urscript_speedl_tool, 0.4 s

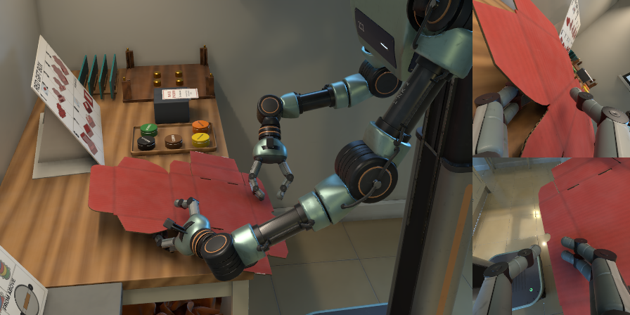R 89 829 1255, -1 65 -76, -100 0 1, 30, tips 0 -24 146, 12 23 147, -12 23 147. L -147 775 1070, -53 21 82, 52 -69 51, 56, tips 0 37 146, 12 -36 147, -12 -35 147. Base. Camera 834, 0 50 87, 100 0 0

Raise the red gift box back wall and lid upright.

speedl(in_tool([0.052, 0.001, -0.042, 0.00, 0.00, 0.00]), a=5) # right
rq_move(193) # right
set_thumb([0.000, 0.000, 0.000]) # right
set_index([0.000, 0.000, 0.000]) # right
set_middle([0.000, 0.000, 0.000]) # right
speedl(in_tool([0.000, 0.000, 0.000, 0.00, 0.00, 0.00]), a=5) # left
rq_move(142) # left
set_thumb([0.000, 0.000, 0.000]) # left
set_index([0.000, 0.000, 0.000]) # left
set_middle([0.000, 0.000, 0.000]) # left
set_base([0.000, 0.000, 0.000])
